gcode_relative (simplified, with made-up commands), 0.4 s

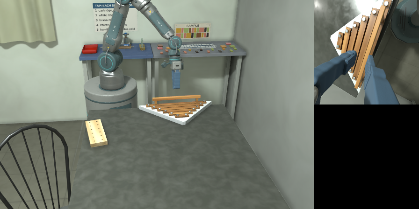R 383 254 877, 27 -11 -96, -90 33 -29, 25. Base. Camera 1700 -596 1584, -77 43 -46, 48 88 0

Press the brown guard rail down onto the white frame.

G91 G1 X-60.1 Y7.7 Z38.9 A0.0 B0.0 C0.0 S24.1
